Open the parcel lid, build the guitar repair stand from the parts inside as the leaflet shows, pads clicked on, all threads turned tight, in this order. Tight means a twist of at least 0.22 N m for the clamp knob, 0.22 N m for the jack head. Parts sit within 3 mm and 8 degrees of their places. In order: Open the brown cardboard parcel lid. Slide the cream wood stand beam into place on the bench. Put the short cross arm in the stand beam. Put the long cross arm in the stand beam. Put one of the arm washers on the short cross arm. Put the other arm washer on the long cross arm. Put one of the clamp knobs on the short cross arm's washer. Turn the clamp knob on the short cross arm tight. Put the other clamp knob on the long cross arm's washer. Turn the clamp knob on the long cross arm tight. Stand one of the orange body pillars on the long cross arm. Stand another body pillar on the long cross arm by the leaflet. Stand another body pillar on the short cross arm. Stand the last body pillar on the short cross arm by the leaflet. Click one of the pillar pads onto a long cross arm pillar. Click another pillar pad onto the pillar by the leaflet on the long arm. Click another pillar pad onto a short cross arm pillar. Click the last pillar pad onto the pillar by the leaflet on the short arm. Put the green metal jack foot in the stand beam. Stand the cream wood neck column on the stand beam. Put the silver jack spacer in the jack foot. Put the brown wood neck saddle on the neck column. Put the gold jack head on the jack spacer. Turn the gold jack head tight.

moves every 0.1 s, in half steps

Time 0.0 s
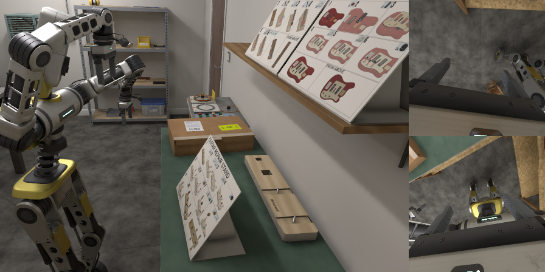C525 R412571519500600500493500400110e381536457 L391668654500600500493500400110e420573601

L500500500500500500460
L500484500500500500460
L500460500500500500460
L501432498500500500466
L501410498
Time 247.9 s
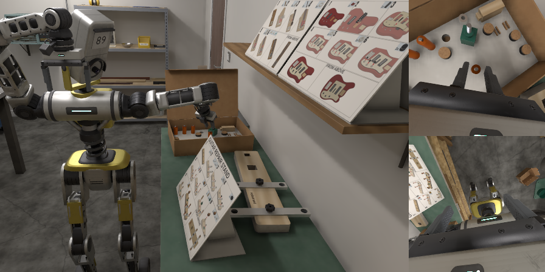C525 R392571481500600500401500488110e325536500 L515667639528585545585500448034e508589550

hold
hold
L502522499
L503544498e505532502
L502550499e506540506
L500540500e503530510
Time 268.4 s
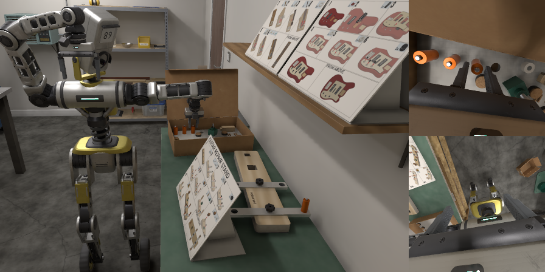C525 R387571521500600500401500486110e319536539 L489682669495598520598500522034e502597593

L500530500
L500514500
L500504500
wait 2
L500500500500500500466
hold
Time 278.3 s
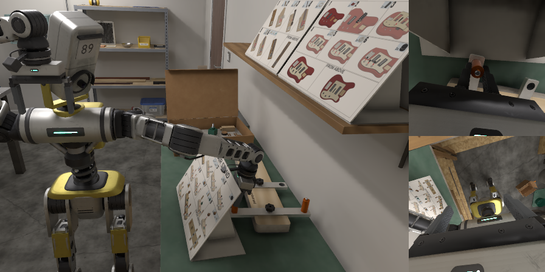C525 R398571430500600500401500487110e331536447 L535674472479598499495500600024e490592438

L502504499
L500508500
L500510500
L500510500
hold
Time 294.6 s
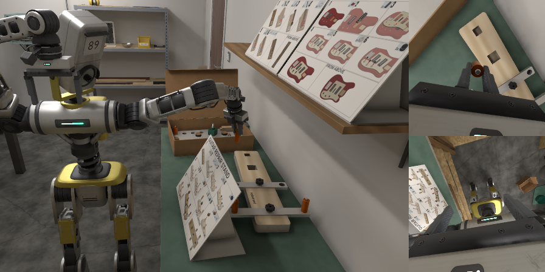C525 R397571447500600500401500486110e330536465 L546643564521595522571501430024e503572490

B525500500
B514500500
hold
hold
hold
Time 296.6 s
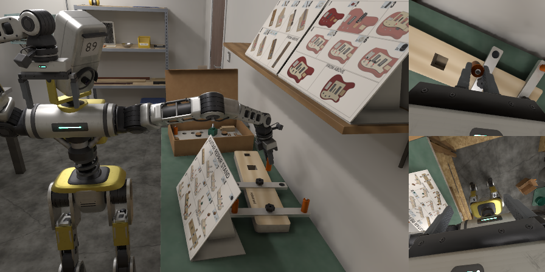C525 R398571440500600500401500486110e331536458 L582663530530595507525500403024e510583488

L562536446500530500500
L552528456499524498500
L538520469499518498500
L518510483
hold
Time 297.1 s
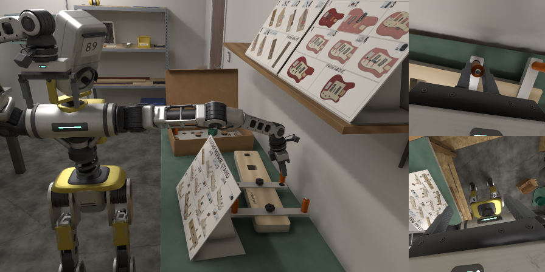C525 R398571440500600500401500486110e331536458 L594670520531595501505500400024e513594495

hold
L500498500
hold
L500502500
L500506500
L501510497
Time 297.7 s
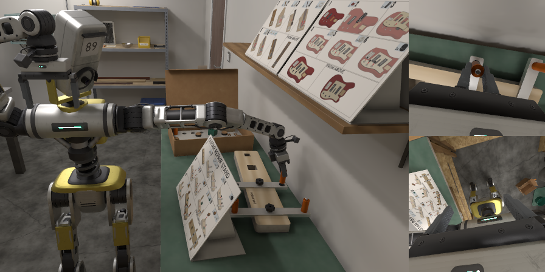C525 R398571440500600500401500486110e331536458 L594671520531595501506500400024e513594495

L501512497500502500500
L499510498
L499508498
L499506498
hold
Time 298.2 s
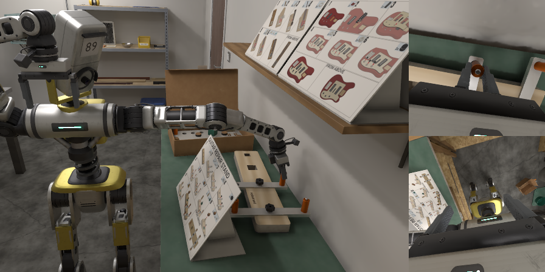C525 R398571440500600500401500486110e331536458 L594673520531595501505500400024e513595496

L501502502
hold
L499500503
L498500501
hold
L499502498
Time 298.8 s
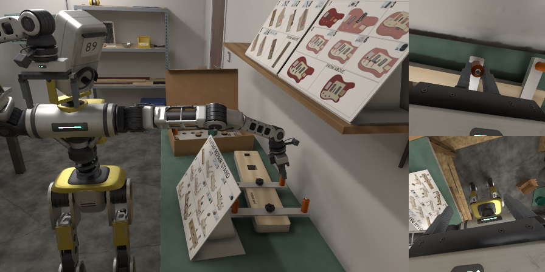C525 R398571440500600500401500486110e331536458 L594673520531595501505500400024e514595496

hold
L500504500
L500508500
L500510500
L500508500
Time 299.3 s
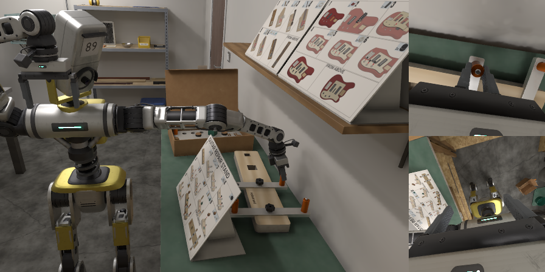C525 R398571440500600500401500486110e331536458 L594675520531595501505500400024e514596496

L500504500
L500502500
hold
hold
L500502500500500500510
hold
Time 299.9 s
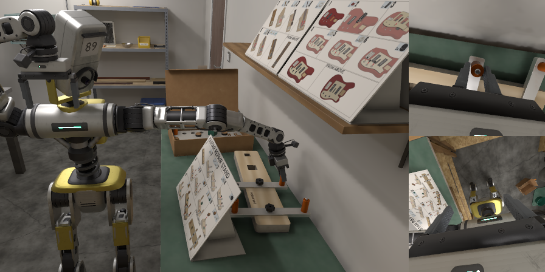C525 R398571440500600500401500486110e331536458 L594676520531595501505500400034e514597497

hold
hold
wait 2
L500472500
L500442500
L498414496
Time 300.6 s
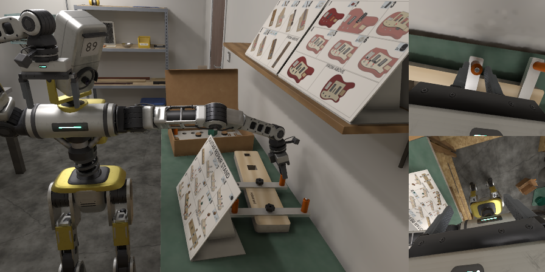C525 R398571440500600500401500486110e331536458 L594670520531595501505500400034e513594495

L494402494502498499500e487446475
L483406484502492499500
L468418474502482499500
L451436460504472498500
L440456451504466495500
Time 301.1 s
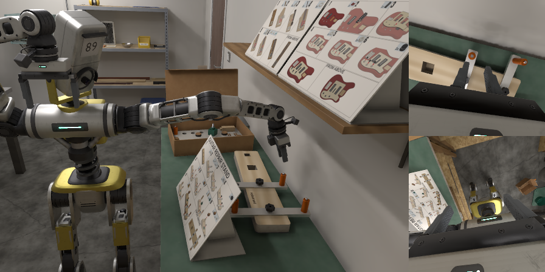C525 R398571440500600500401500486110e331536458 L587647514532595506517501401034e506579480

L432466446504464495500
L430468445504464495500e433476409
L429470443504462495500
L429470443504462498500
L429470443504462498500
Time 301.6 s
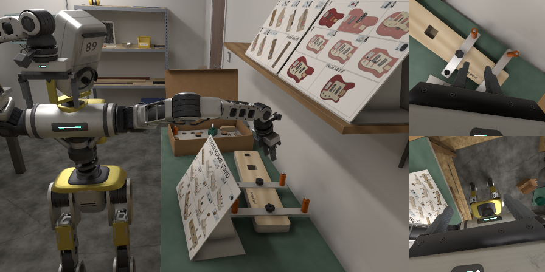C525 R398571440500600500401500486110e331536458 L569637499532592521550503413034e488574455

L430470445504462495500
L430468445504462495500e425520440
L427468444504464498500e426518451
L427468444504464498500e430520458
L429470443503462496500e431524464
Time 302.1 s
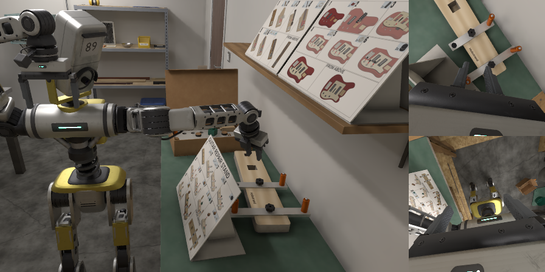C525 R398571440500600500401500486110e331536458 L549629483526590535577503436034e467579439

L429468443504462495500e434526470
L427468444505462497500e439524476
L429468443503462496500e445520482
L432470446503464496500e452516487
L444476455504472498500e464512492
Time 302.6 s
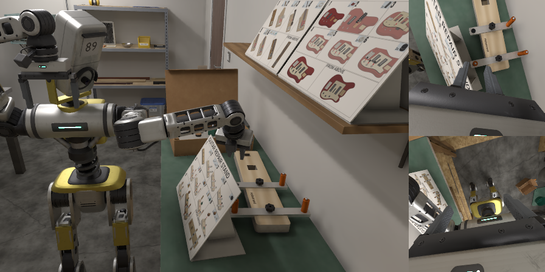C525 R398571440500600500401500486110e331536458 L530620467516588545594500466034e451585432

L460482467502480499500e478506496
L480492484502488499500
hold
hold
hold
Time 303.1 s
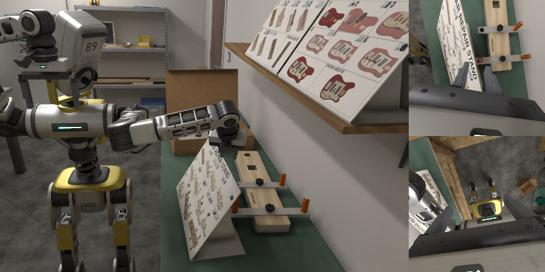C525 R398571440500600500401500486110e331536458 L525618463512587548597500476034e448587432

hold
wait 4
L501498502 B498500500
B492500500
B483500500
L499500503 B474500500
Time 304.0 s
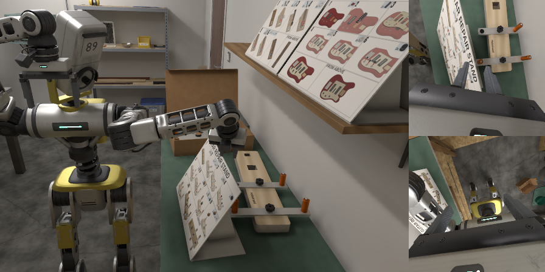C525 R398571443500600500401500486110e330536461 L524618466512587548597500475034e448586435

B466500499
B458500499
B451500500
B445500500
B440500499
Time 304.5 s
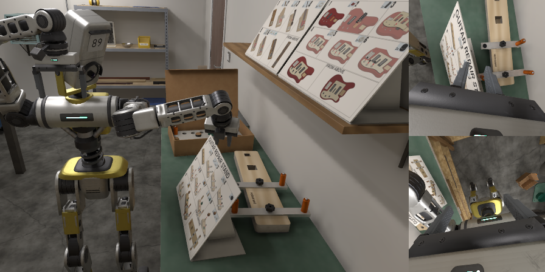C525 R394571467500600500401500487110e327536485 L521618489512587548597500475034e444587458

B436500499
B433500499
B431500499
B431500499
B431500500
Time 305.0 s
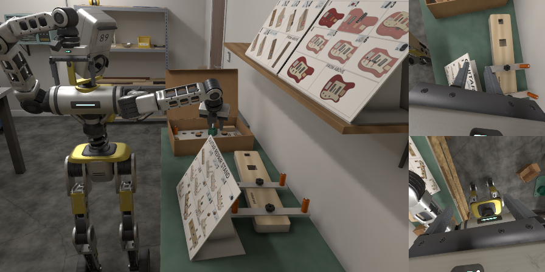C525 R389571503500600500401500487110e322536521 L516618525512587548597500475034e439587494

B432500500
B435500499
B439500499
B443500499
B448500500
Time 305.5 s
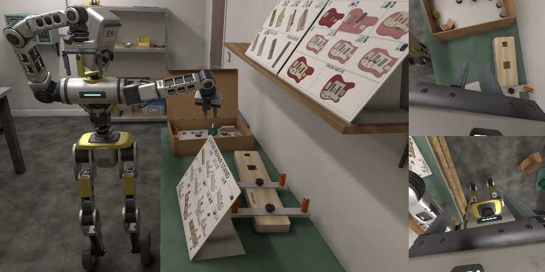C525 R384571538500600500401500487110e317536556 L511618559512587548597500475034e434586529

B455500500
B463500500
B471500499
B479500499
B488500500
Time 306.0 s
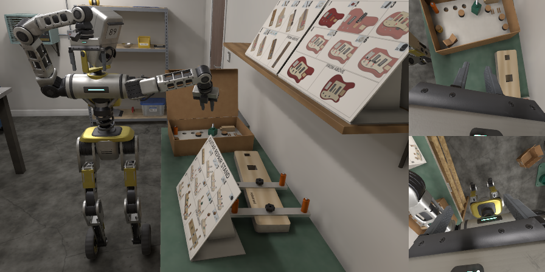C525 R382571557500600500401500487110e315536575 L509618578513587547597500475034e432586547

hold
hold
hold
hold
hold
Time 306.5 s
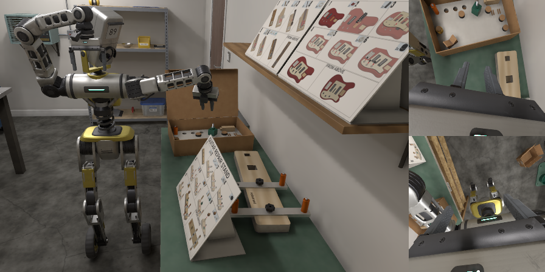C525 R382571557500600500401500487110e315536575 L509618579513587548597500475034e432586548

hold
hold
L489512522501490502500
L476526547503480501500
L467538568504472500500
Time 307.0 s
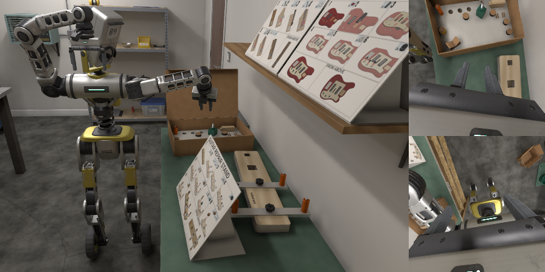C525 R382571558500600500401500487110e315536575 L506620584508587549598501482034e432589548

L459546579505468502500e500524496
L454550587506464503500
L453550589505462502500
L455550588505462502500
L454550587506464503500e530528502
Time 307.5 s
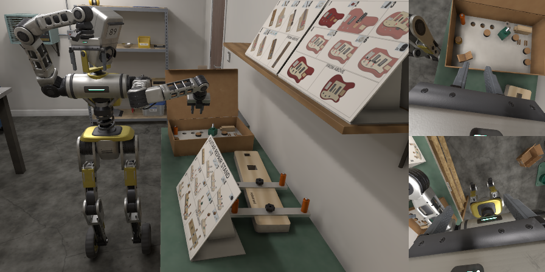C525 R382571558500600500401500487110e315536575 L494634607490584553599502515034e435597547

L454550587506464503500e536526503
L454548587505464502500e545526507
L456550586505464502500
L455550584505462502500
L455548584505462502500
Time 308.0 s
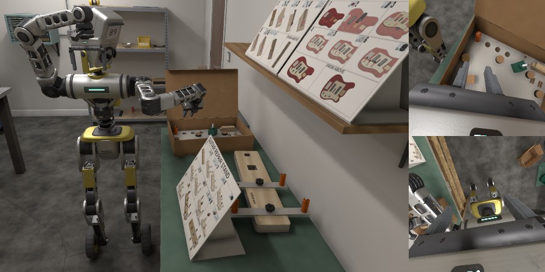C525 R382571557500600500401500487110e315536576 L481647630470581550588503548034e448605550

L455550584505464502500
L455550584505464502500e582526542
L455548584505464502500
L458548582505464502500
L460546577505466502500
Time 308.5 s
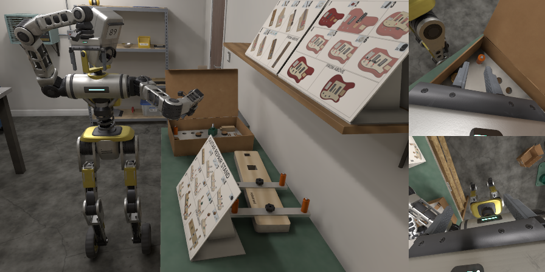C525 R382571558500600500401500487110e315536576 L468661653452578540566501575034e470614563

L467538561504474503500
L477526545503482501500
L488514525502490499500
hold
hold
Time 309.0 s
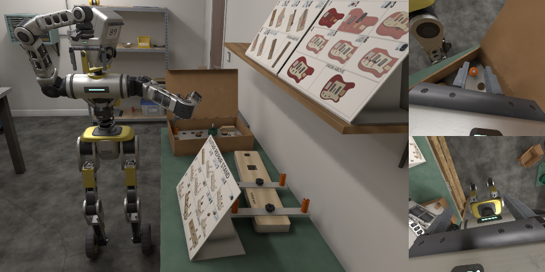C525 R382571558500600500401500487110e315536576 L462667663446577534553500585034e481617574

hold
hold
hold
L499500498
hold
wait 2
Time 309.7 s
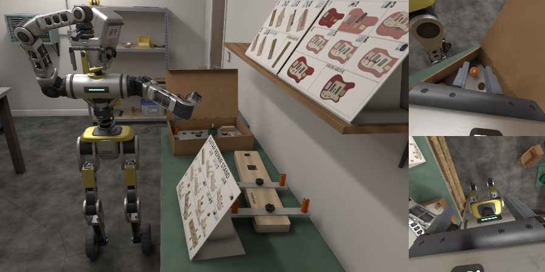C525 R382571558500600500401500487110e315536576 L462667663446577534553500585034e480617573

L500528500
L498554501
L498562501
L500556500
L502544499
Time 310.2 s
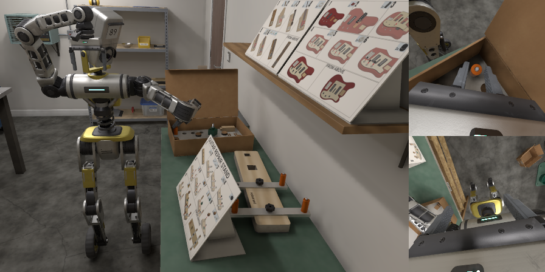C525 R382571558500600500401500487110e315536576 L462679663446577534553500585034e481621575

L500532500
L500518500
hold
hold
hold
